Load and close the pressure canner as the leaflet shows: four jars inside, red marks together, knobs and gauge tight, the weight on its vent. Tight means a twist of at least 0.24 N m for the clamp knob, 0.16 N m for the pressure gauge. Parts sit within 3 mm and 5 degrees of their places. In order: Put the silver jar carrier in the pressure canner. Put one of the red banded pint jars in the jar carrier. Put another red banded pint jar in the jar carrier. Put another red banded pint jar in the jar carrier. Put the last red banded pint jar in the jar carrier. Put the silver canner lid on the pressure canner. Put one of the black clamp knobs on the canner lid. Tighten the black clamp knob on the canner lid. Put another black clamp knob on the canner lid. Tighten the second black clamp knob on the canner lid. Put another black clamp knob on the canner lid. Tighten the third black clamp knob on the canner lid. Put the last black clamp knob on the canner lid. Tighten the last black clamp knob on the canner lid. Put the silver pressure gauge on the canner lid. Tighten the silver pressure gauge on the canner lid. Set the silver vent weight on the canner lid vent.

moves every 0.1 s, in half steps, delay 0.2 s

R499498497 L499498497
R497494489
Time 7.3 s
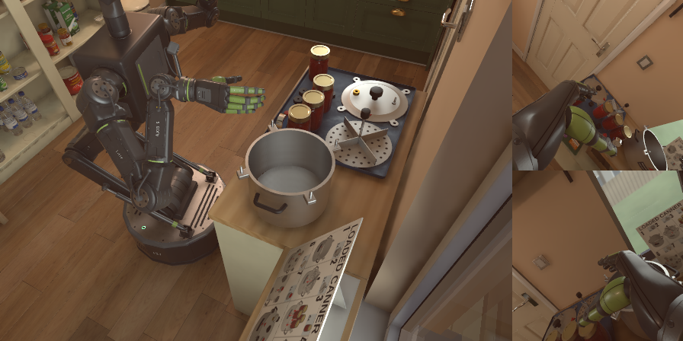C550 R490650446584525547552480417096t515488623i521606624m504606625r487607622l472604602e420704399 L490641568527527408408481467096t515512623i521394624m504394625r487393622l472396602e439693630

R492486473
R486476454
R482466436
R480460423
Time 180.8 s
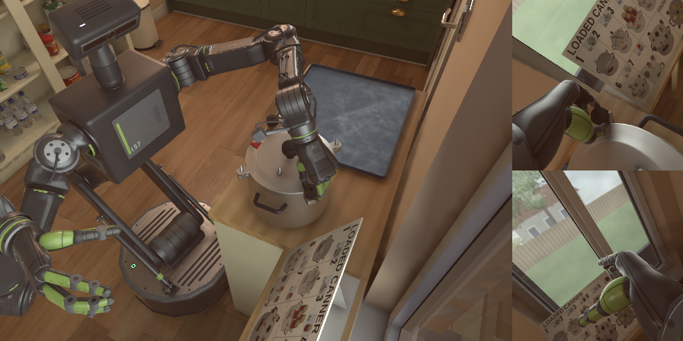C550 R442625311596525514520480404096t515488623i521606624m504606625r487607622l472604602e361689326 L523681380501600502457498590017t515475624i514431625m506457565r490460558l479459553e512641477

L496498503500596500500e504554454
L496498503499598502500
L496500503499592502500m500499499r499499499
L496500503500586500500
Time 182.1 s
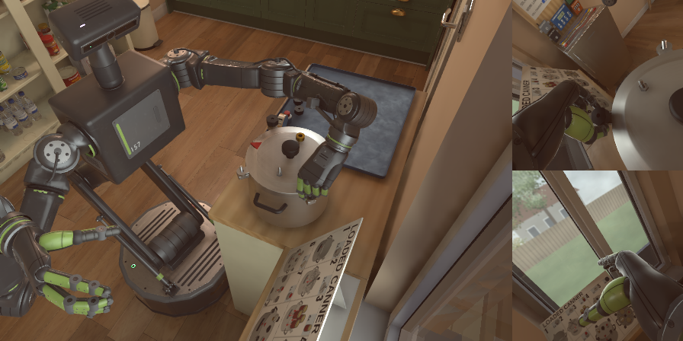C550 R442625311596525514519480404096t515488623i521606624m504606625r487607622l472604602e361689326 L523680379500600499574501567018t516477624i515433625m506455563r490458556l478458551e508652456

L500498504501422498500t501504500i500493500m500501502r500501502l500501501
L500496504501408498500i500494500m500501506r500501504l500502503
L501498503498402499500t500501500m500502507l501502506
L501498503497402501500m500501507r500501506l500500504e503464549
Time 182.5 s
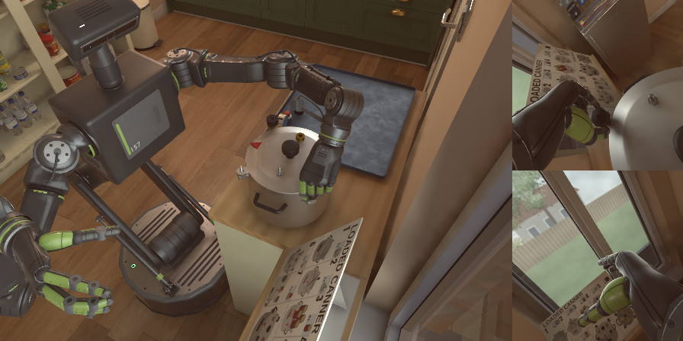C550 R442625311596525514520480404096t515488623i521606624m504606625r487607622l472604602e361689326 L523680379501600501545499589025t515481624i515428625m506455563r490458556l478458551e513653468

L501496503497404501500m500500506l500500503
L499496502498404499500r500500505l500500502
L499498502500402500500r500500502
L499496502499398502500m500500501r500500502e478454456
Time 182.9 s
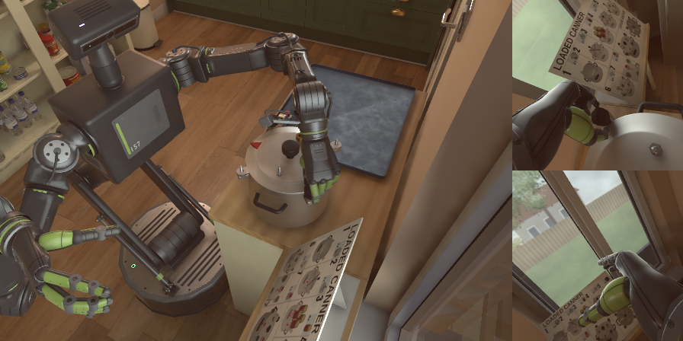C550 R442625311596525514519480404096t515488623i521606624m504606625r487607622l472604602e361689326 L523680380501600501474499597027t515482624i515425625m506457572r490460563l478460557e514646479

L499496502499392502500l501500501
L499498502500390500500
L499498502501388498500
L498498504503388499500l500501501e452486399
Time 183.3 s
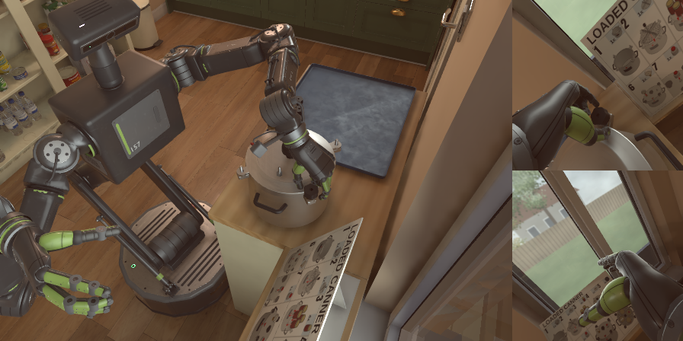C550 R442625311596525514519480404096t515488623i521606624m504606625r487607622l472604602e361689326 L523680380500600501415499552027t515482624i515424625m506457574r490460566l478460558e509637471

L497498505502390501500
L497500505502394501500e440504401
L497502505504404502500
L495498504502440501500
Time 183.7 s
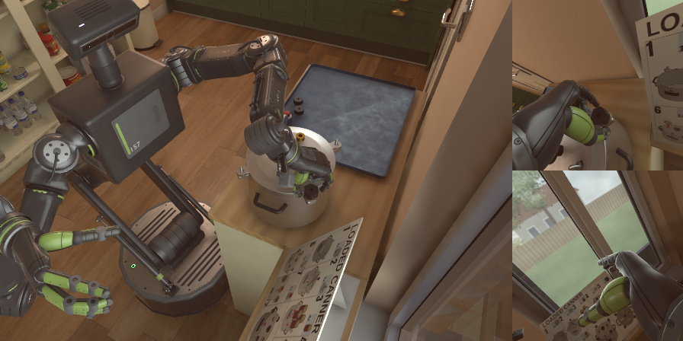C550 R442625311596525514519481404096t515488623i521606624m504606625r487607622l472604602e361689326 L524680380500600501404501472027t515482624i515424625m506457574r490460566l478461560e500634451

hold
hold
L500498504
Lt499494500i500505500
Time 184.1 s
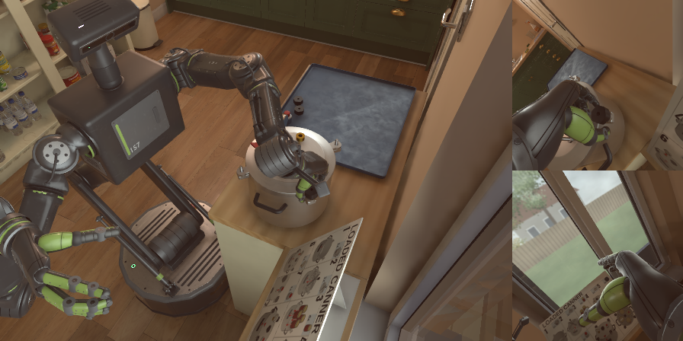C550 R441625311596525514519481404096t515488623i521606624m504606625r487607622l472604602e361689326 L523680380499600502426501432027t515482624i515424625m506457574r490460566l478461560e492637438

L499500502t500488500i501511500
Lt500488500i501511500
L500500504t500500499i500501500
L500500504500506500500t501496498i501506498m500500499r500500499l501500499
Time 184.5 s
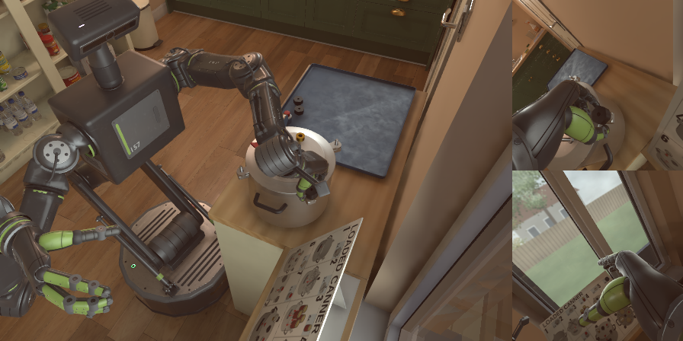C550 R442625311596525514519480404096t515488623i521606624m504606625r487607622l472604602e361689326 L523680380499600502426501433020t515477624i515428625m506457574r490460566l478461560e492637438

L501500503500528500500t501488496i502512496m500500497r500500497l501500497e510478524
L501498503500554500500t501484496i502515496
L501496503497580501500m500500497r500500497l501500497
L499496502499600502500t501484496i502515496m500500497r500500497l501499497e544478590
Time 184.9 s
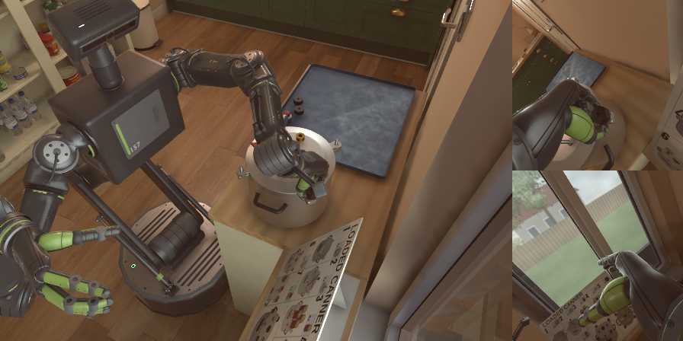C550 R442625311596525514519480404096t515488623i521606624m504606625r487607622l472604602e361689326 L523681380499600503423501436018t515476624i515430625m506457573r490460566l479461559e494635441

L499498502499608502500m500500497
L499498502499610502500m500500497r500500497l500500498
L500498500499610502500m500500497r500499497l500500498
L498498499499608502500
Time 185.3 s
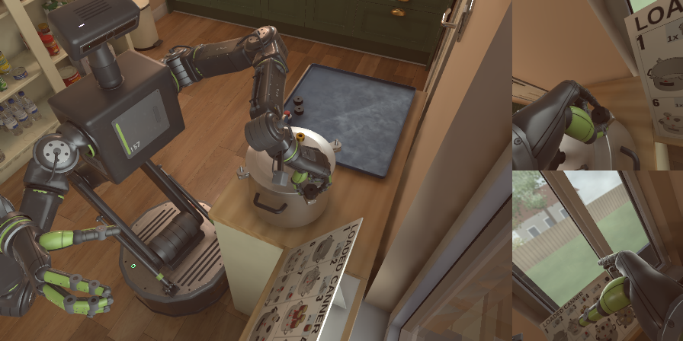C550 R442625311596525514520480404096t515488623i521606624m504606625r487607622l472604602e361689326 L523681380500600503400500505016t515475624i515430625m506457569r490460561l479460555e503631459

L497498501497604501500m500500497r500499498l500499498
L497498501497600501500
L497498501500594500500m500499498r500499498
L497498501500592500500e511536501
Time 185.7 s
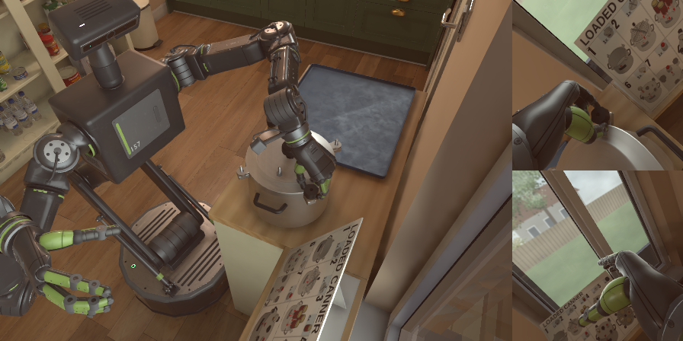C550 R442625311596525514520480404096t515488623i521606624m504606625r487607622l472604602e361689326 L523681380501600502434499576016t514475624i515431625m506456565r490459558l479460553e511638476

L497498501499594502500m500499499l500499499e508546481
L497498501499598502500r499499499
L496500503500598500500
L495500502500592500500
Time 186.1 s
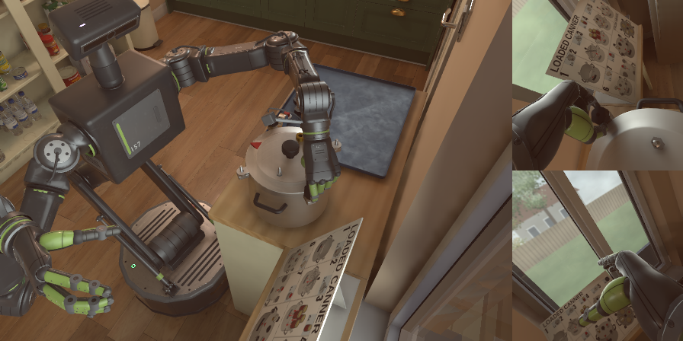C550 R442625311596525514519480404096t515488623i521606624m504606625r487607622l472604602e361689326 L523680380501600501499499600017t514475624i515431625m506455563r490458557l478459551e514648477

L495500502502586501500
L495500502502570501500
L495498502502536501500
L495498504
